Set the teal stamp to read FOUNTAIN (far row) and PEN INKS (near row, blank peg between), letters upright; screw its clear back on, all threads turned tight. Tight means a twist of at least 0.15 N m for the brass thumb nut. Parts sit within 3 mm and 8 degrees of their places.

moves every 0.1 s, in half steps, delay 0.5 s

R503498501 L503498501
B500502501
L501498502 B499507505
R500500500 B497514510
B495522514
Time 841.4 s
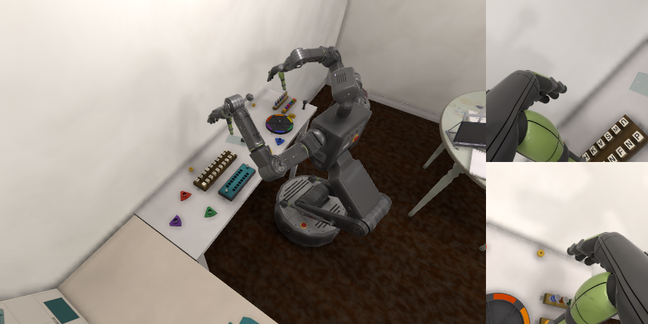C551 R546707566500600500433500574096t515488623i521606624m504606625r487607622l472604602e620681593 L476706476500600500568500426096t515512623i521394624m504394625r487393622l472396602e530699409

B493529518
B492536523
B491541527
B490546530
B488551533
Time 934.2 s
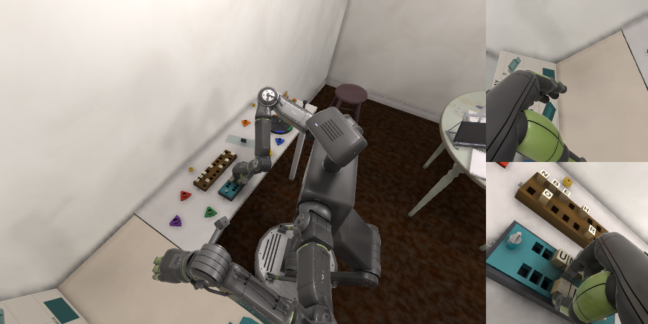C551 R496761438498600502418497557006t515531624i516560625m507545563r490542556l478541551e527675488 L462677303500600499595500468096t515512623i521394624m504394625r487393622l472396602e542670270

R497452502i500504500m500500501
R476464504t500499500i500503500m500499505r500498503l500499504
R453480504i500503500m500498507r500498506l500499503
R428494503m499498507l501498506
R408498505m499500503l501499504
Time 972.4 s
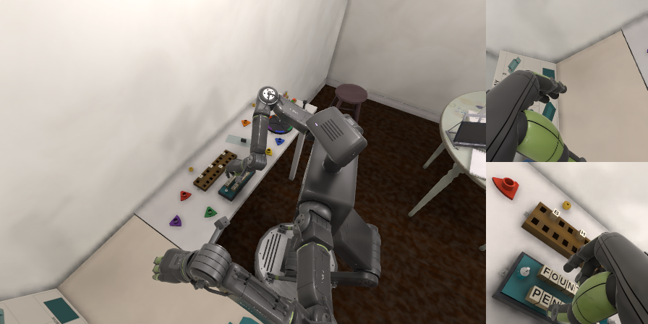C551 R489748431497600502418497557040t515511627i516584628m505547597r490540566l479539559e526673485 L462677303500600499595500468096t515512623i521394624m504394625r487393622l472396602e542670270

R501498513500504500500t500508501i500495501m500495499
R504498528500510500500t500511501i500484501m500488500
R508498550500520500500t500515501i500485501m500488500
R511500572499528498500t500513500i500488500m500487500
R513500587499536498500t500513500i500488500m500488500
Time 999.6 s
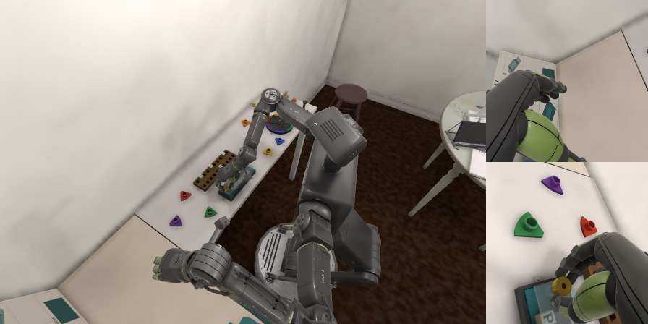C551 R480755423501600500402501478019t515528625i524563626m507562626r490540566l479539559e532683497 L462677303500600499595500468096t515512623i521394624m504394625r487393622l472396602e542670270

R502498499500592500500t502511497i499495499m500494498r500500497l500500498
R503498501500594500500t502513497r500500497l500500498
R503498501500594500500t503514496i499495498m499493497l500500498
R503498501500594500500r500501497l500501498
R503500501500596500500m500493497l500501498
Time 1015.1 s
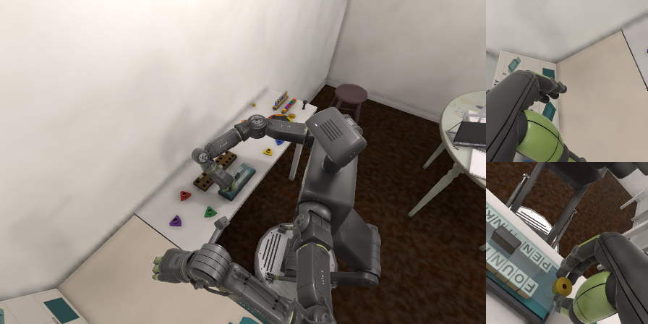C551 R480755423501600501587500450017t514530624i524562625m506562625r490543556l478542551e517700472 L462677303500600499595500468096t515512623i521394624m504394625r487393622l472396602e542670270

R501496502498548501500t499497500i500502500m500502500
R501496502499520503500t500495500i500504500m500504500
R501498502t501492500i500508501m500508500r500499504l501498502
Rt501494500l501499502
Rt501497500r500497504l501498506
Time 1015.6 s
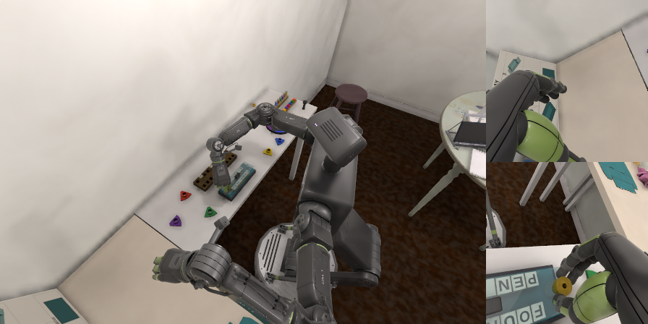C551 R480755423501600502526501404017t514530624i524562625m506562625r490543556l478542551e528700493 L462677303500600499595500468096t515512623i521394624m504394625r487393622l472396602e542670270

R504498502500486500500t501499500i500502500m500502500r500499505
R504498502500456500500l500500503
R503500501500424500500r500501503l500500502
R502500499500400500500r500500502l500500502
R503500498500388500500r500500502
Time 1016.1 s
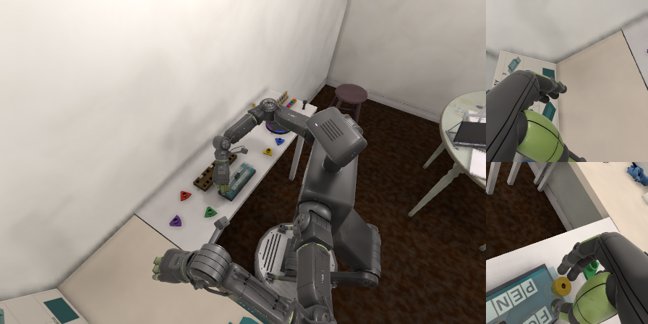C551 R480755423501600501498501400031t514523624i524569625m506569625r490542558l478540552e531698497 L462677303500600499595500468096t515512623i521394624m504394625r487393622l472396602e542670270

R503498498500384500500
R504498500501384502500r500500501
R506498501501382502500
R504498502501382502500
R503498501501384502500
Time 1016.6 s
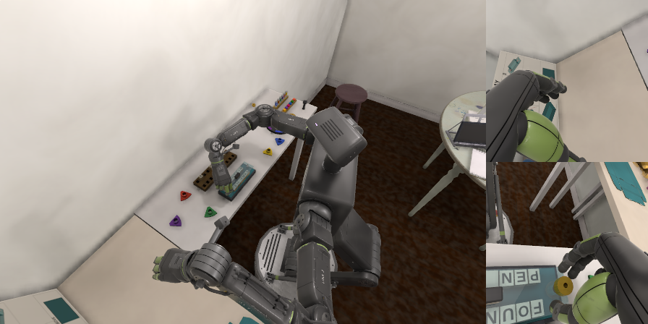C551 R480755424500600501546501411036t515521624i524572625m506572625r490541564l478539558e524701487 L462677303500600499595500468096t515512623i521394624m504394625r487393622l472396602e542670270

R503498501501384502500e491468449
R503498501501382502500
R502498503501382502500
R502500503501382502500e502482511
R502498503501386502500e504494524
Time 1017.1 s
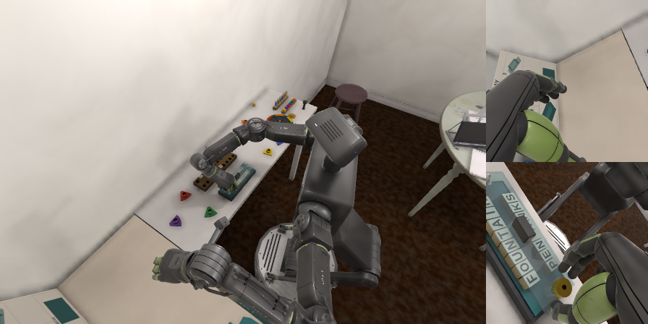C551 R481755423499600500599501488036t515521624i524572625m506572625r490540566l478539559e514699462 L462677303500600499595500468096t515512623i521394624m504394625r487393622l472396602e542670270

R503498501501384502500e506504539
R501496502501384502500e511500555
R500496500500386500500
R501500502500384500500
R503498501501384502500
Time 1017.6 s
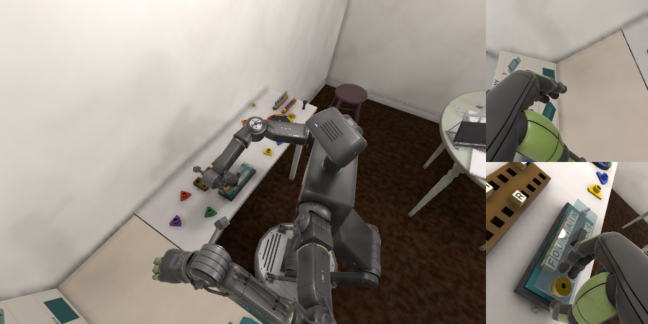C551 R481755423499600499547501588036t515521624i524572625m506572625r490540566l478539559e514692458 L462677303500600499595500468096t515512623i521394624m504394625r487393622l472396602e542670270

R503498501501384502500t500504500i500495500m500495500
R503498501500382500500
R502496503500388500500i500495500m500495500
R502498503500404500500t500503501i500495500m500495500
R499498503498428501500i500495500m500495500
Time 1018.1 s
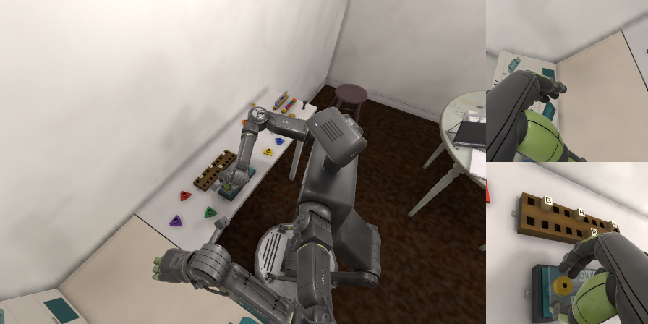C551 R480756423500600499453501589036t515521624i524572625m506572625r490540566l478539559e518688473 L462677303500600499595500468096t515512623i521394624m504394625r487393622l472396602e542670270

R498498501498462501500t500504500i500495500m500495500
Rt500506500i500499500m500499500
Ri500501500m500501500
Rt500502499i499498499m500498499
R502498503500512500500t501506498i499495499m500495498r500500499l501500499
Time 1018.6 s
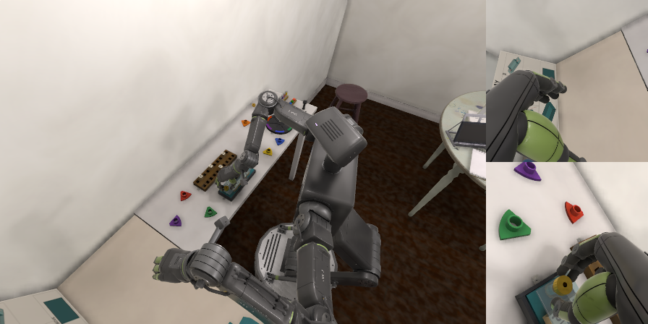C551 R481756423501600500400501495026t515525624i524566625m506566625r490540566l478539559e529684494 L462677303500600499595500468096t515512623i521394624m504394625r487393622l472396602e542670270

R501498502500538500500t501511496i499492498m500492497r500500497l501500497
R503498501498564501500t501513496i499492498
R504498500498582501500t501510497i499493498m500494498r500500497l501500497
R503498501500590500500t502511497m500493498r500500497l501500498
R503498501502592499500l500500498
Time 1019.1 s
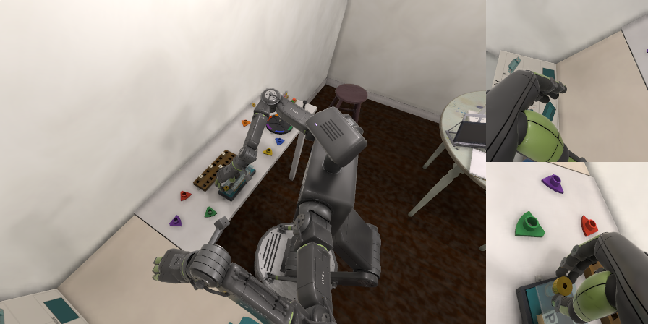C551 R481756423501600500402501479020t515529625i524564626m506564625r490540566l478539559e532684497 L462677303500600500595500468096t515512623i521394624m504394625r487393622l472396602e542670270

R503498501502594499500t503512497r500500497l500500498
R503498501500594500500l500500498
R503498501500594500500r500501497l500501498
R503500501500594500500
R503500501499594498500
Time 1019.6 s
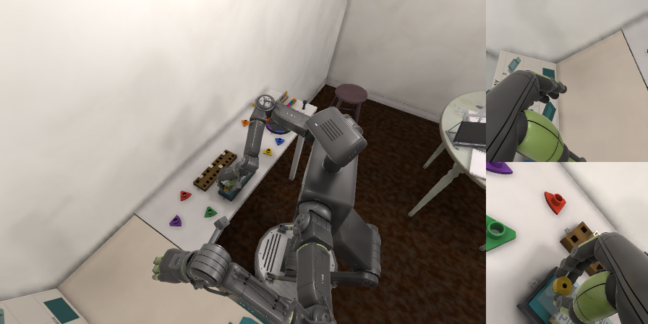C551 R481756423500600499404500528017t514530624i524562625m506562625r490540562l479539556e524686486 L462677303500600499595500468096t515512623i521394624m504394625r487393622l472396602e542670270

R504500500499594498500m499494497r499501498l500501499
R504500500500594500500
R504500502500592500500
R504498502500592500500i498493498m500495498r500502499l500501499
R502498503499592498500
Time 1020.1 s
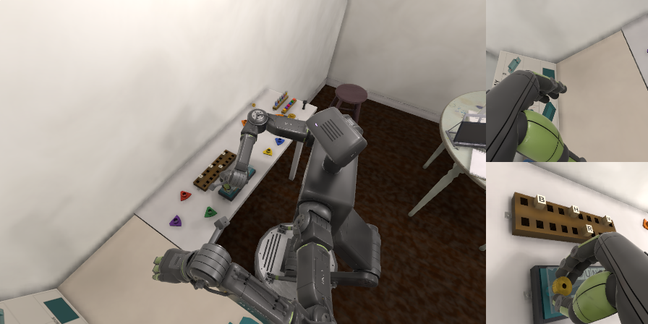C551 R480756423499600500469500595017t515530624i524562625m507562625r490541558l479540553e516692468 L462677303500600499595500468096t515512623i521394624m504394625r487393622l472396602e542670270

R502498503498592501500
R502498503498594501500
R504498502500594500500
R502498503500594500500
R502498503500594500500
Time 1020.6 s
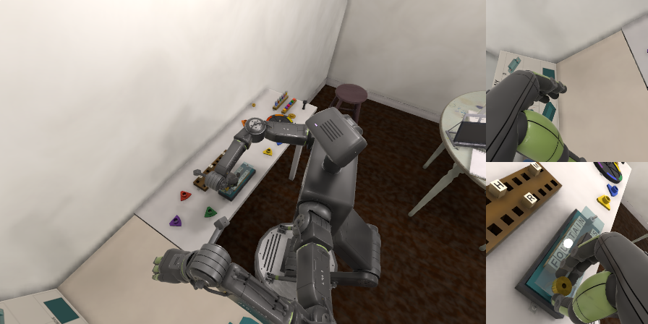C551 R480755423499600501553500585016t516530624i524562625m506561624r490542556l478541551e513694457 L461678303500600499595500468096t515512623i521394624m504394625r487393622l472396602e542670270

R502498503500594500500
R502498503500592500500
R502498503500594500500
R502498503501594502500
R502498503501594502500
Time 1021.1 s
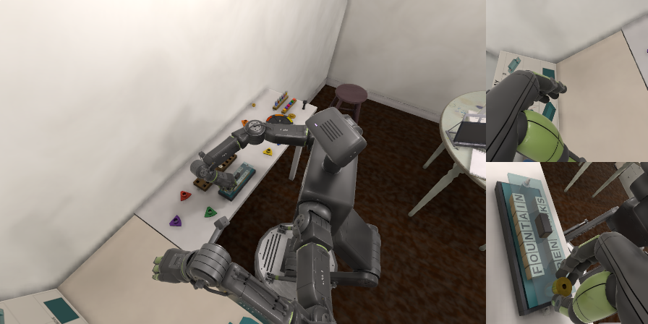C551 R480755423499600501597500523017t515529624i524561625m506561625r490543556l478542551e514698459 L461677303500600499595500468096t515512623i521394624m504394625r487393622l472396602e542670270

R502496503498594501500
R502496503498592501500t502510498i499496499m500496499
R502496503499584503500t501503499i500498499m500499499
R502496503499572503500t500499500i500501500m500501500
R502496503499542503500t500496500i500503500m500502500
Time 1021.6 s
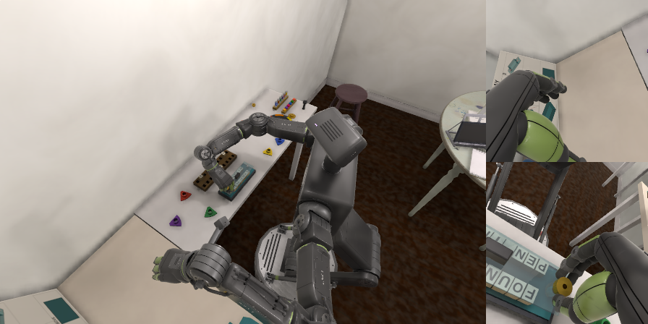C551 R480756423501600502575501433017t514530624i524561625m506561625r490543556l478542551e519701477 L462677303500600499595500468096t515512623i521394624m504394625r487393622l472396602e542670270

Rt500495500i500505500m500504500
Rt501492500i500510499m500509499r500498504l500498504
Rt501495500i500507500r500499503l500499503
Rm500505500r500498507l501498506
R503498501500482500500r500499504l501500503
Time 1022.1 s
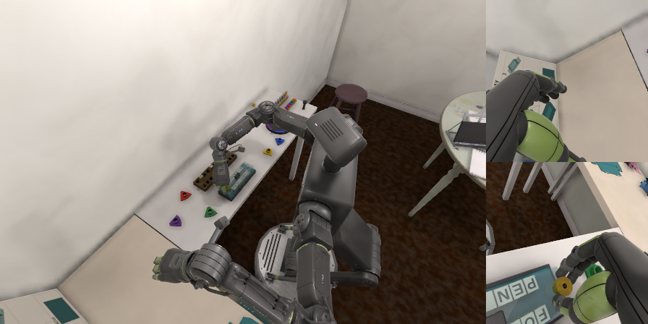C551 R480756423502600501504501400019t514529624i524562625m506563625r490543556l478542551e530699496 L462677303500600499595500468096t515512623i521394624m504394625r487393622l472396602e542670270

R504500500500450500500r500500504l500500503
R504500500500420500500r500500502l500500502
R502500499500398500500r500500502
R502498499500386500500r500500502
R504498500500382500500r500500502l501500501
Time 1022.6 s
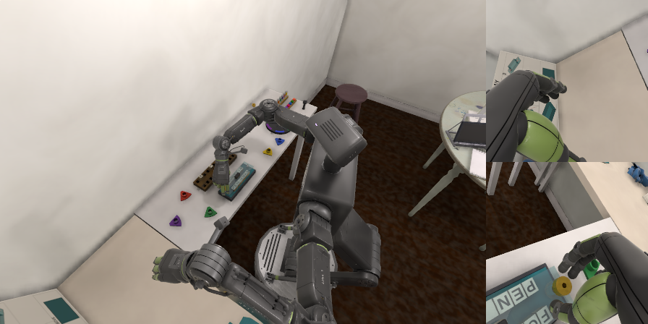C551 R480755424502600501498501400036t515522624i524572625m506573625r490542560l478540555e531699498 L461678303500600499595500468096t515512623i521394624m504394625r487393622l472396602e542670270

R506498501501382502500r500499501
R506498501501384502500r500499501l500499501
R504498500501382502500l500499501
R503498501503382501500e487472432
R501498502504382502500
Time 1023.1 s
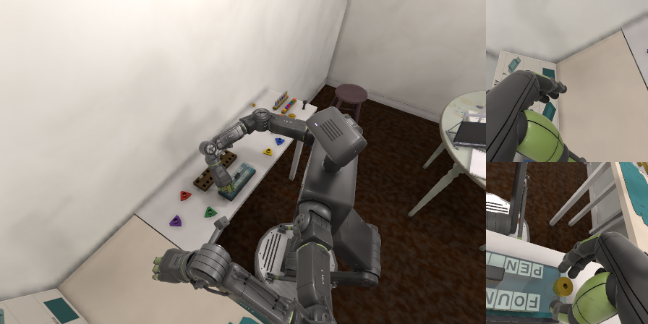C551 R480756423501600501567500426036t515522624i524572625m506573625r490541565l478540558e520702481 L461678303500600499595500468096t515512623i521394624m504394625r487393622l472396602e542670270

R501498502502384503500
R504498502501382502500
R504498502500384500500e503482515
R501498502500384500500e504494528
R501498502500384500500e508506545
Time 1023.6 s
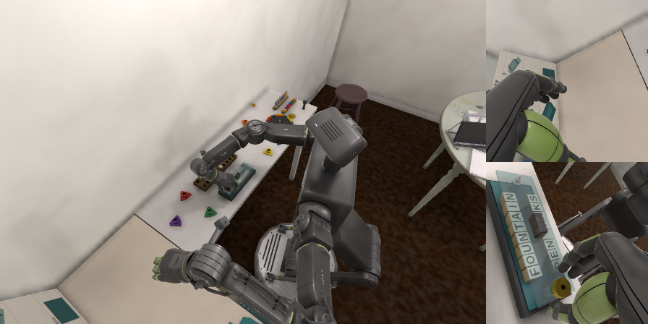C551 R481756423499600500597500525036t515522624i524572625m506573625r490540566l479539560e514698458 L462677303500600499595500468096t515512623i521394624m504394625r487393622l472396602e542670270

R501498502501384502500
R502498499499386503500
R503496501500384500500
R503496501500384500500
R501498502501384502500t500505500i500495500m500495500
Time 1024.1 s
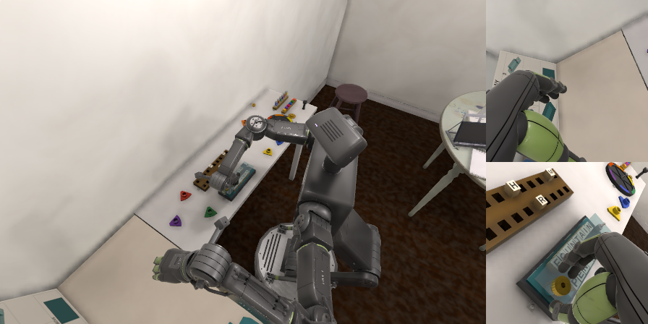C551 R481756423499600500523501597036t515522624i524572625m506573625r490540566l479539560e514692460 L462677303500600499595500468096t515512623i521394624m504394625r487393622l472396602e542670270

R501498502501384502500
R502498503500392500500i500494500m500495500
R502496503500406500500t500504500i500494500m500495500
R501498502498434501500i500494500m500495500
R498498501498470501500t500504500i500494500m500495500
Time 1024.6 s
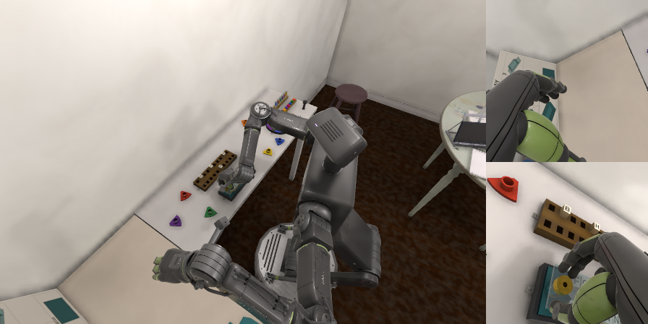C551 R481756423500600498424501565036t515522624i524572625m506573625r490540566l479539560e520686478 L462677303500600499595500468096t515512623i521394624m504394625r487393622l472396602e542670270

Rt500504500i500500499m500501500
Rt500499500i500498499m500499500
Rt501505499i499496499m500498499r500500499l500500499
R504498502500516500500t501510497i499493499m500494498r500500497l501500497
R503500501503542501500t502514496i498492498m500493497
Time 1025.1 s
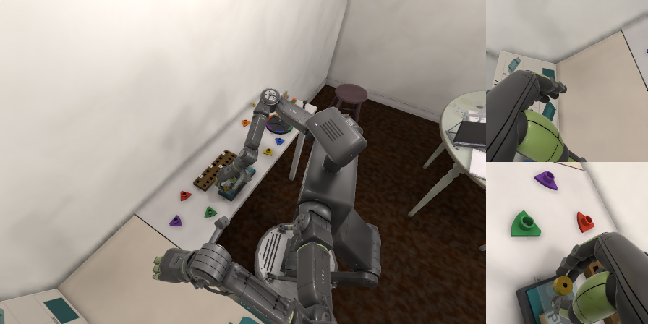C551 R481756423501600499401501485023t515527624i524565626m506566625r490540566l479539560e532683496 L462677303500600499595500468096t515512623i521394624m504394625r487393622l472396602e542670270

R503500501503566501500t501513496i498492497r500500497l501501497
R501498502500492500500t502513496i498491497m499493497r500500497l501501497
Rm499493498r500500497
Ri499492498r500500497l500500498
Rr500500497l500500498
